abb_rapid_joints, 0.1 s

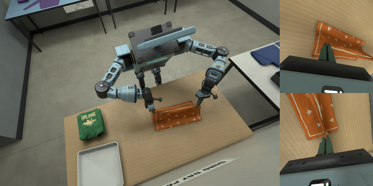R joints 127 45 -105 121 -109 68 0, 504 -156 137, 38 12 -92, 92 -16 36, 2. L joints 110 55 -84 108 -99 65 55, 558 217 135, 32 -30 -90, -3 -95 30, 3. Torso joints 395. Base. Camera 848 -309 1131, -48 9 -87, 31 95 -7
T_ROB_R: MoveAbsJ [127.3,45.0,-104.5,121.5,-109.4,68.3,-0.5], vmax, fine, tool0;
T_ROB_R: g_MoveTo 1.9;
T_ROB_L: MoveAbsJ [110.0,54.5,-84.2,107.6,-99.2,65.2,54.9], vmax, fine, tool0;
T_ROB_L: g_MoveTo 2.9;
Set_torso [394.8];
Set_base [0.0,0.0,0.0];

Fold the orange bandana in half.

T_ROB_R: MoveAbsJ [125.0,45.4,-105.7,125.0,-114.5,68.2,3.8], vmax, fine, tool0;
T_ROB_R: g_MoveTo 0.0;
T_ROB_L: MoveAbsJ [107.2,57.4,-84.9,111.7,-102.0,62.0,53.4], vmax, fine, tool0;
T_ROB_L: g_MoveTo 5.1;
